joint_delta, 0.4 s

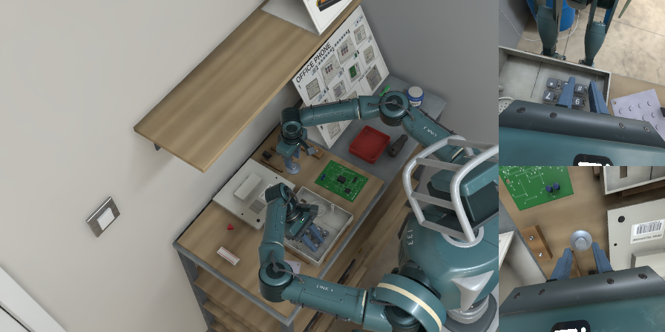R joints 98 15 -110 55 107 -80 37, 600 -129 71, 0 0 -100, 1 100 0, 38. L joints 87 20 -102 80 -56 98 -122, 377 76 48, -64 0 -77, 0 100 0, 26. Torso joints 368. Base. Camera -26 770 1639, 38 -42 -82, -81 -59 -8

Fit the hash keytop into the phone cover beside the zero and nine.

L504501503502503504503498 B500500500
